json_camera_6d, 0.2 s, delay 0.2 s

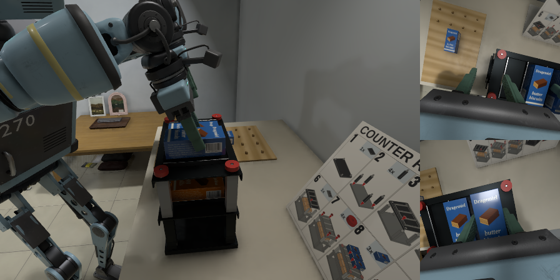R -25 -7 452, 36 80 48, 10 48 -87, 55. L -48 -141 628, 36 80 49, 10 48 -87, 58. Base. Camera 1307, -2 -88 -48
{"right": {"position": [-0.025, -0.007, 0.452], "rotation": [0.927, -0.364, -0.088, 0.104, 0.478, -0.872], "gripper": 0.055}, "left": {"position": [-0.048, -0.141, 0.628], "rotation": [0.929, -0.359, -0.092, 0.102, 0.485, -0.869], "gripper": 0.058}, "base": [0.000, 0.000, 0.000]}

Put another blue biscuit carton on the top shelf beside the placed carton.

{"right": {"position": [-0.025, -0.004, 0.457], "rotation": [0.927, -0.364, -0.088, 0.105, 0.478, -0.872], "gripper": 0.052}, "left": {"position": [-0.048, -0.141, 0.628], "rotation": [0.929, -0.359, -0.092, 0.102, 0.485, -0.869], "gripper": 0.058}, "base": [0.000, 0.000, 0.000]}
